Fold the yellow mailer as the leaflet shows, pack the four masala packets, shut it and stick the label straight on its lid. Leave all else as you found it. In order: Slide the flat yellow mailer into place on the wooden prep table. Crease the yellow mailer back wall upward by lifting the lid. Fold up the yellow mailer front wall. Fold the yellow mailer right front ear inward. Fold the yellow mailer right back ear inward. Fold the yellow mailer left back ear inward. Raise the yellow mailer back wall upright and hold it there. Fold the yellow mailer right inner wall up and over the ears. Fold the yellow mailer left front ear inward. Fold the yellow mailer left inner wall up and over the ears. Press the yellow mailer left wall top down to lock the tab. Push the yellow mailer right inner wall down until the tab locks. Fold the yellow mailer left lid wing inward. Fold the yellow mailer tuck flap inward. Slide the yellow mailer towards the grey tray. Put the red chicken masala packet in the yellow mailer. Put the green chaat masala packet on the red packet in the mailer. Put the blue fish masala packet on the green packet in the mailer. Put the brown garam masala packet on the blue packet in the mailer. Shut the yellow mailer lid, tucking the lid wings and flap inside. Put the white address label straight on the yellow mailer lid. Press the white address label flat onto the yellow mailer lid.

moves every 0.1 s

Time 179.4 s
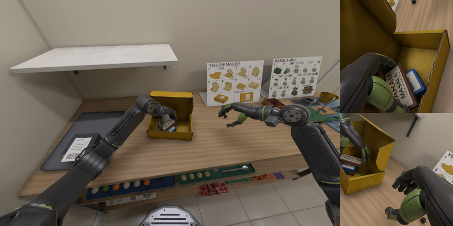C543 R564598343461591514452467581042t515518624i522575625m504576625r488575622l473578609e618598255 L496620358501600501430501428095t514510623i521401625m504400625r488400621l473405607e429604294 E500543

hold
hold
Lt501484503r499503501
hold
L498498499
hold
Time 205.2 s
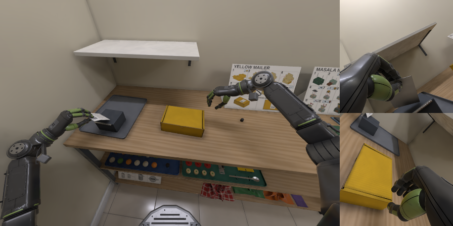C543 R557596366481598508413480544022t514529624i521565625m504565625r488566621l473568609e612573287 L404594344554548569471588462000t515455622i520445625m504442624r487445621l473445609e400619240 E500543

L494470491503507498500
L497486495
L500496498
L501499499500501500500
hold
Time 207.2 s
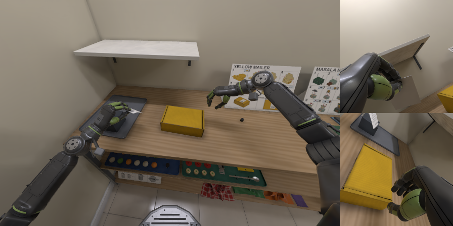C543 R556596366481598508413480544022t514529624i521566625m504565625r488566621l473568609e612573287 L450589349555541573482591463000t515455623i520445625m505443625r487445621l473445609e390611239 E500543

L560499507501496496500e492483542
L559499507500496496500e504491546
L560500507500496497500e520504547
L562501507500496497500e535515543
L563500507500496497500e547521537
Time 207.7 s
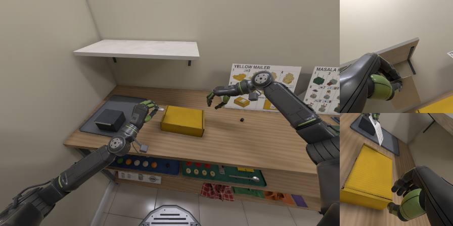C543 R556596366481598508413480544022t514529624i521566625m504565625r488566621l473568609e612573287 L482590354552537577492592462000t515455623i520445625m505443624r487445621l473445609e396610262 E500543

L562500506500496497500m500504498e555523531
L557502505500497497500e555521523
L551505503500498498500e551517514
L542509501e544513506
L533512499500499499500e534511501
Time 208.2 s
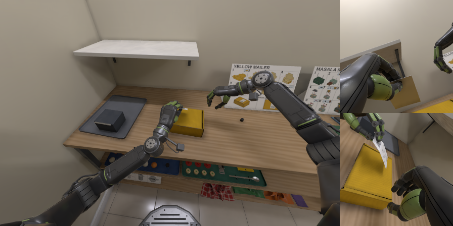C543 R556596366481598508413479544022t514529624i521566625m504565625r488566621l473568609e612573287 L513594357549535580497592462000t515455623i520445625m505443624r487445621l473445609e423620273 E500543

L521516498
L511518499
L503519500
L500519501
L499520501
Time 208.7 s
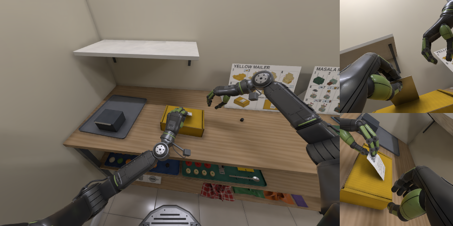C543 R556596366481598508413480544022t514529624i521566625m504565625r488566621l473568609e612573287 L518604357549534580498592462000t515455623i520445625m505443624r487445621l473445609e431624270 E500543

L499518500
L499510499
hold
Lt502494498i500507498m500505498
hold
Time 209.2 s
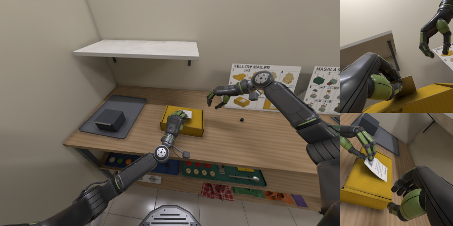C543 R556596366481598508413479544022t514529624i521566625m504565625r488566621l473568609e612573287 L518608357549534580498592461000t516455623i521444625m504444624r487445621l473445609e431625268 E500543

hold
hold
L498498500t501492497i500508497l500501500
hold
hold
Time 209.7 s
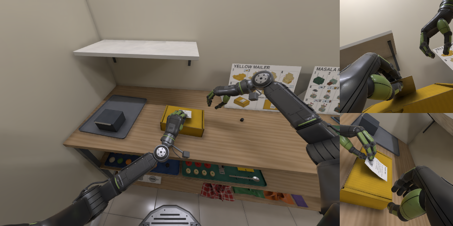C543 R556596366481598508413479544022t514529624i521566625m504565625r488566621l473568609e612573287 L518608358549534580498592461000t516456623i522445625m504444624r487445621l473446609e431625268 E500543

R495499500501500499500
R473503509503495495500
R450507518506490490500e469496531
R438509522507488488500
R439509521507489489500
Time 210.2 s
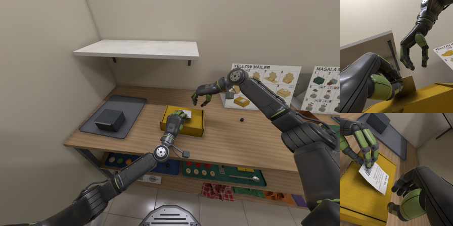C543 R539599373491599513406488532022t514529624i521566625m504565625r488566621l473568609e600571298 L518608358549534580498592461000t516456623i522445625m504444624r487445621l473446609e431625268 E500543

R450513516507491491500
R463518510506493493500
R481522503503496496500
R493524499
R499520498
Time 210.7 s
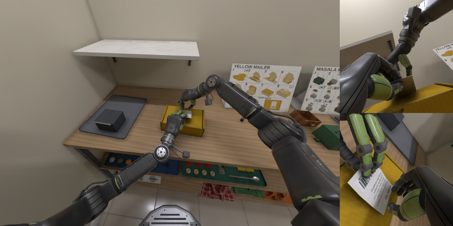C543 R523611378500598520402496521022t514529624i521566625m504565625r488566621l473568609e587574305 L518608358549534580498592461000t516456623i522445625m504444624r487445621l473446609e431625268 E500543

R500515498
R500507498
hold
Rt501499501
hold
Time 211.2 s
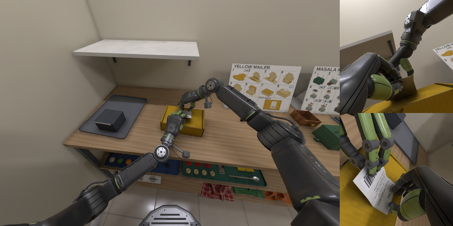C543 R523613378500598520402495521021t514529624i521566625m504565625r488566621l473568609e587576304 L518608358549534580498592461000t516456623i522445625m504444624r487445621l473446609e431625268 E500543

L499498500t501494498i499506498m500503498
R500502499t502498501 L500496503t500498499i500502499m500501499
L501494506t500501500i500499500m500499500r500499500l500499500
L500495504t500503500i500497500m500497500r500496500l500496500
Rt502498501 Lt500505500i500495500m500495500r500494500l500494500
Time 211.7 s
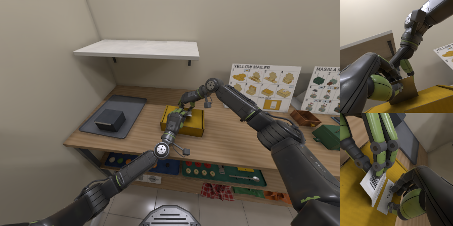C543 R523613378500598520402496521021t514529624i521566625m504565625r488566621l473568609e587576304 L518607360549534580498592461000t516457623i522444625m504443624r487444621l473445609e432624270 E500543

Rt502497501 Lt500522501i500484500m500485501r500488500l500482500
Lt499527500i500485500m500486501r500490500l499486501
Lt499526499r500489501l500490500
Lt500518498r500492501l500493500
Rt502497500 Lt500510499
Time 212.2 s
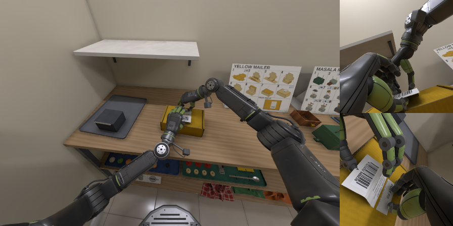C543 R523613378500598520402496521021t515529625i521566625m504565625r488566621l473568609e587576305 L518606360549534580498592461047t515489623i522427625m504427625r487427622l472426609e432624270 E500543

Lt500504500i499499500m500499500r500498500
Rt503497500 L500499499t499499501
L501500499t499496501
Rt503497501 Lt500494501
Lt501493501
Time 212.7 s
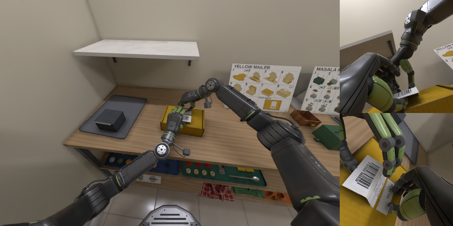C543 R523613378500598520402496521022t515528624i521566625m504565625r488566621l473568609e587576304 L519607360549534580498592461045t514486624i521427625m504427625r487426622l472424609e432624270 E500543

Lt501494501
Lt501494500
hold
Lt502497500
L499499497
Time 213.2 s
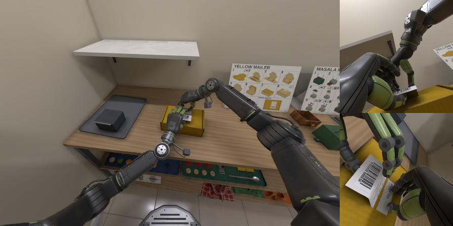C543 R523613378500598520402496521022t515528624i521566625m504565625r488566621l473568609e587576304 L519607360549534580498592462038t514479624i521427625m504427625r487426622l472424609e432624270 E500543

Rt503497500 L496498484
L491497470500499500500
L478493466495499501500
L467490470490499502500
Rt501497501 L476493481492500502500t499501500
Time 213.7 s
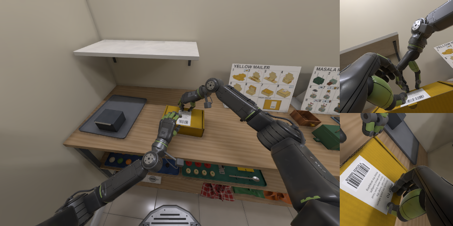C543 R523613378500598520402496521023t516528624i521566625m504565625r488566621l473568609e587576305 L509604345547542577497588453037t516479624i521427625m504427625r487426622l472424609e422625262 E500543

L491498493
hold
hold
Rt501499501
hold
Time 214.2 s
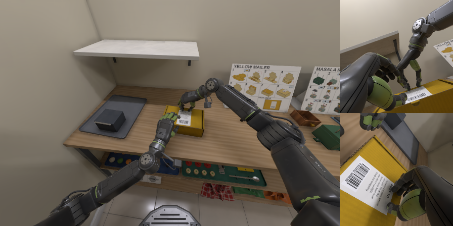C543 R523613378500598520402496521023t516528624i521566625m504565625r488566621l473568609e587576305 L508604345547544577496588452038t515480624i521427625m504427625r487426622l472424609e419624261 E500543

R500502495t500498501 L486496499499500502500
R498502489499499499500 L461492498497499505500
R497502483499499498500t501498501e509500495 L444489498495498507500
R496502478e513500493 L438489497494498508500
R496501476t503499500 L439489496494498508500
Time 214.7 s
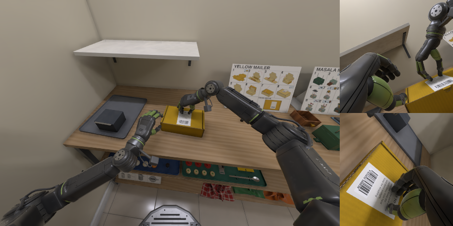C543 R522614371502598520402498520024t513527625i521566625m504565625r488566621l473568609e591576303 L483601343540554574488583445038t515480624i521427625m504427625r487426622l472424609e398612260 E500543

R496501475t504500500 L439488497495498508500
R497501476t504501500 L439488498495498508500
R497500476 L440489498494498508500
R496500475t503501500 L440489498494497508500
R496500475 L439489497495497508500
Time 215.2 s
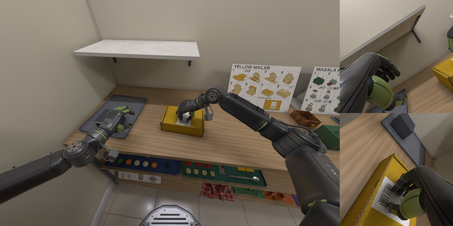C543 R520614360502598520402498520023t516528625i521566625m504565625r488566621l473568609e598578298 L453596342529566569480575437038t515480624i521427625m504427625r487426622l472424609e372580249 E500543

R498500481 L454491497496498506500
Rt501500499 L479495499498499504500
Rt500500499 L496499500
Rt499500499
Rt498500500 L501499499500500500500
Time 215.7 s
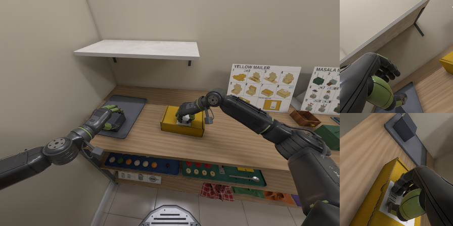C543 R520614355502598519402498520022t517528624i521566625m504565625r488566621l473568609e599579297 L441594342524570567477571434038t515480624i521427625m504427625r487426622l472424609e368566243 E500543

Rt498500500
Rt498500500
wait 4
R501500499 L501499499
R502502500501500501500
R502503500
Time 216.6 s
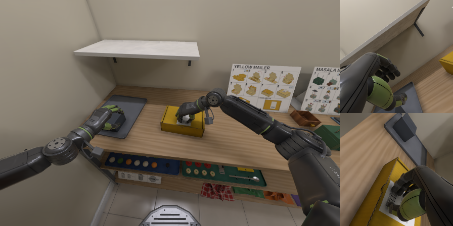C543 R520614355501598520402497520022t515528624i521566625m504565625r488566621l473568609e600579296 L441594342524570567477571434038t515480624i521427625m504427625r487426622l472424609e368566243 E500543

Rt500500501
hold
Rt500501500i500498500m500499500
R501503503t500499500i501500500m500499500
R502502509m499500500
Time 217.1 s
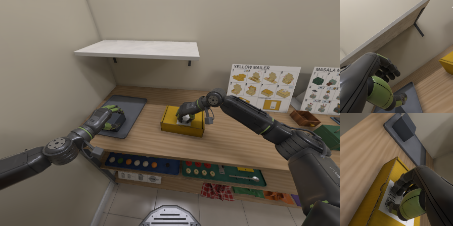C543 R520614357501598520402497520020t516530624i521565625m504565625r488566621l473568609e600579297 L441594342524570567477571434038t515480624i521427625m504427625r487426622l472424609e368566243 E500543

R503501513t499498501i500501500m500501500
R504501515
R504500515t498497501
R504500514
R504500513
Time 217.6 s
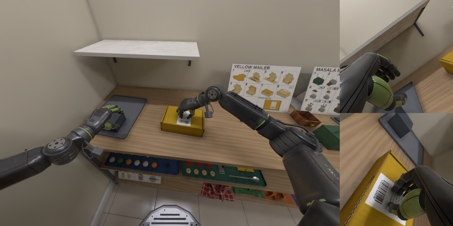C543 R521614364501598520402497520022t515528625i521565625m504566625r488566621l473568609e596578299 L441594342524570567477571434038t515480624i521427625m504427625r487426622l472424609e368566243 E500543

R504500513t498498500
R504500514 L501499499
R504500514
R503500510
R502500505
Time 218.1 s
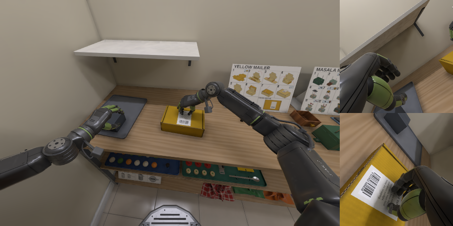C543 R522614371501598520402497520023t515527624i521565625m504566625r488566621l473568609e592578302 L441594342524570567477571434038t515480624i521427625m504427625r487426622l472424609e368566243 E500543

hold
hold
Rt499500500
R500501495
R499502488
R499503486t501500500
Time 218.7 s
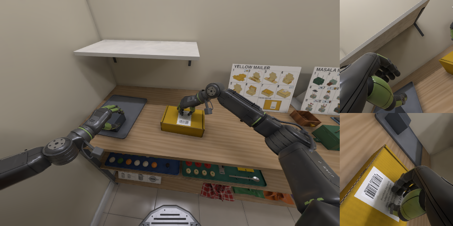C543 R522614368501598520402497520023t512528624i521565625m504566625r488566621l473568609e593578301 L441594342524570567477571434038t515480624i521427625m504427625r487426622l472424609e368566243 E500543

R500502491t503500500
R500502496
Rt504500501
Rt505500501
R501494498499500501500t506486501i501514500m500512500r500512500l500512500 Lt500512500i500488500m500488500r500488500l500488500
R503480498499501501500t506470499i500525500m500521500r500524500l498523499 Lt500521500i500479500m500480500r500483501l501483498
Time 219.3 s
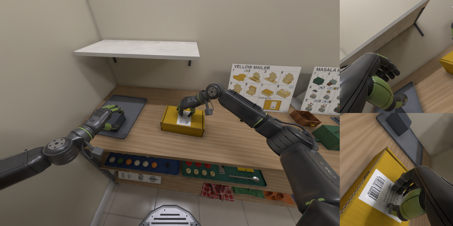C543 R522614367501598520402497520027t515526625i521568625m504568625r488568622l472571610e594578300 L441594342524570567477571434043t515482624i521424625m504424625r487424622l472421610e368566243 E500543

R513470495500506504500t502468499i500526500m500526500r500523501l499524497 Lm500481500r500483500l501486498
R528471488500513507500t498482499r500517500l501515497 Lr500489499
R541476482500518510500t497496500 Ll500496499
R549478479500522512500r500504499l501502499
R551479478500524513500e546490453
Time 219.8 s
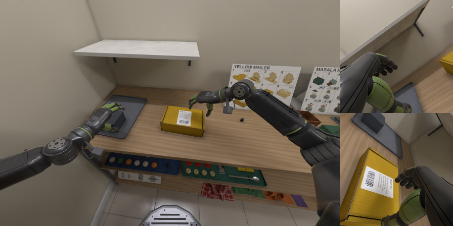C543 R540599360491597521415481549080t515499625i521594626m504594625r487594622l473595607e611575288 L441594342524570567477571434080t515501624i521406625m504405625r487405621l473406607e367566243 E500543

R551480478500524513500 Ll499498499
R550480478500523513500l500500501
R551480478499524513500l500499501
R538484483499518509500l500500501
R517492492500508504500
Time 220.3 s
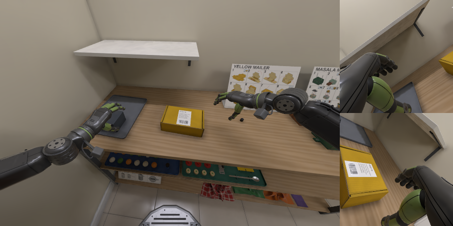C543 R563589350480594527445467576080t515499625i521594626m504594625r487595621l473594607e629566261 L440594342524570567477571434080t515501624i521406625m504405625r487405621l473407608e367566243 E500543

R503498498
hold
hold
R500500500
hold
R500500500
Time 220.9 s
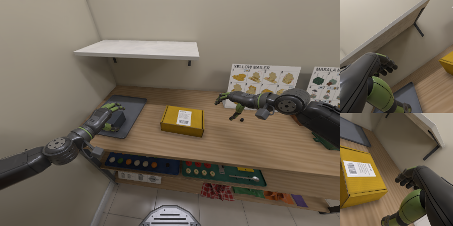C543 R563590350480594527445467577080t515499625i521594626m504594625r487595621l473594607e630566259 L441594342524570567477571434080t515501624i521406625m504405625r487405621l473407608e367566243 E500543

R500500500
hold
hold
hold
hold
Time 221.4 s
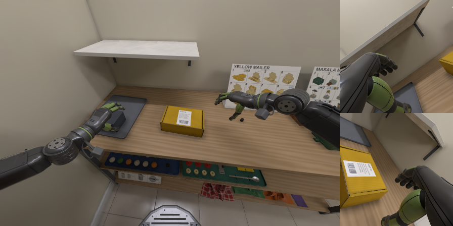C543 R563590350480594527445467577080t515499625i521594626m504594625r487595621l473594607e630566259 L441594342524570567477571434080t515501624i521406625m504405625r487405621l473407608e367566243 E500543

hold
hold
hold
hold
hold
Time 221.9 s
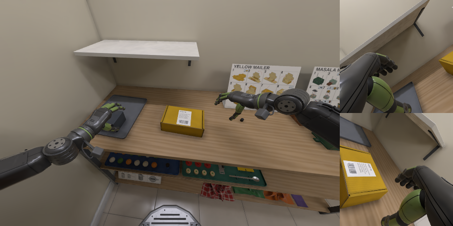C543 R563590350480594527445467577080t515499625i521594626m504594625r487595621l473594607e630566259 L441594342524570567477571434080t515501624i521406625m504405625r487405621l473407608e367566243 E500543

done
